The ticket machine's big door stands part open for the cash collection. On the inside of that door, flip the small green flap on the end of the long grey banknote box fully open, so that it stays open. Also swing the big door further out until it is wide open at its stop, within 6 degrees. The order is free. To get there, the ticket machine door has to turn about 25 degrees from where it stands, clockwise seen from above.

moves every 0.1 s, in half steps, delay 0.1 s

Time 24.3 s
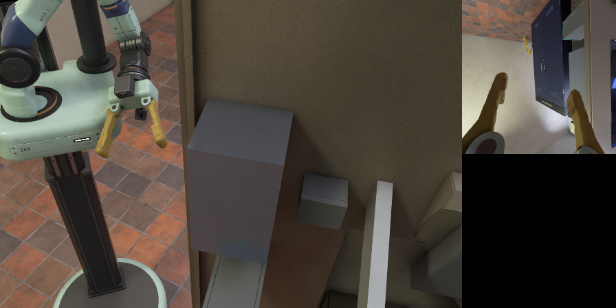C544 R462632388508535407595470497100e437565435

hold
R496500488506504494500
R491502472514512488500
R490502459522518483500
R490502454524520479500
R492502455525520478500
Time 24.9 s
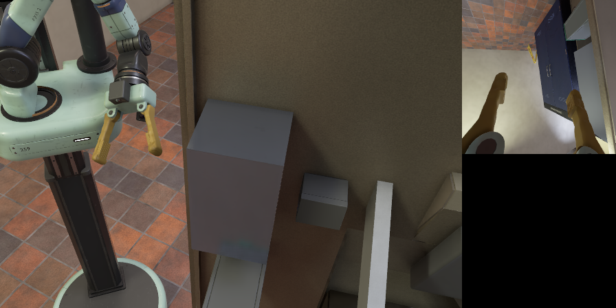C544 R460633381503547412590461482100e433561428

R492502458525520478500
R495502462525520478500
R498502464525520478500
R500502465524520479500
R502502466524520479500
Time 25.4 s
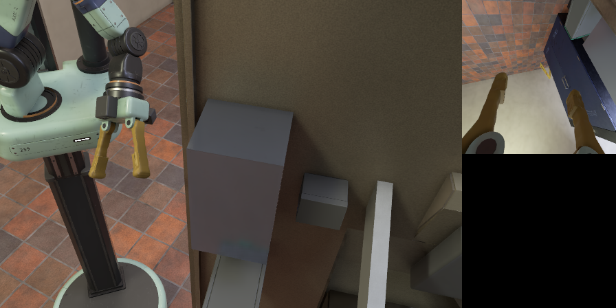C544 R459634371499566425576452456100e425557420

R502502469524520479500
R505502473523520477500
R506502474523520477500
R508500475524520479500
R512500477524520479500
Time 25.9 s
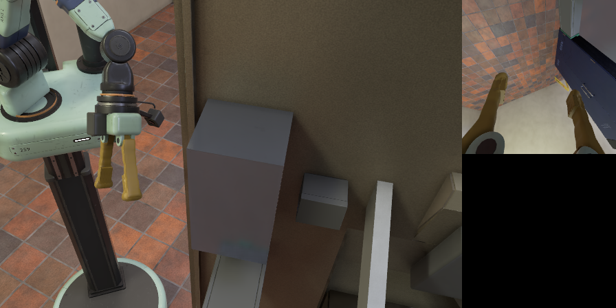C544 R460634363501581442556452433100e422557415

R513502478525520478500
R514502480525520478500
R516500481524520479500
R518500485524522479500
R520502486524522479500
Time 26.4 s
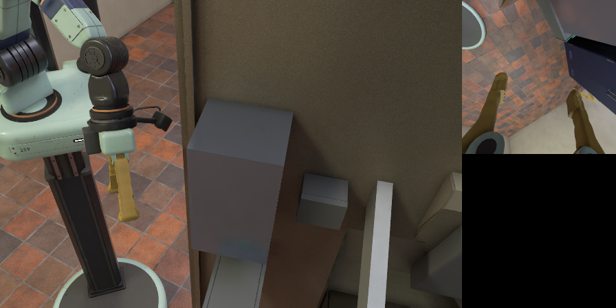C544 R464634358508592461533461414100e423558409

R523500488525520478500
R525500489525520478500
R526500492523520477500
R525500494522520478500
R529500494524520479500
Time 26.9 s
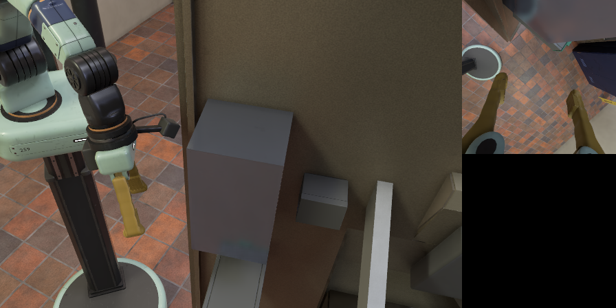C544 R471634355521595479510477403100e425561402

R533500496525520478500
R533500499525520478500
R533498499525520478500
R534498502524520479500
R535498504521520480500
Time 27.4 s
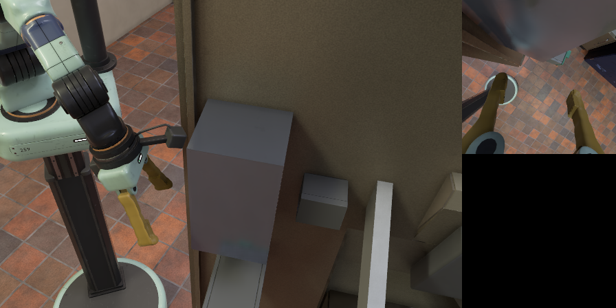C544 R480634355537593496489500401100e427566396

R526498504516514484500
R513498501
hold
hold
R499500502
R508500514
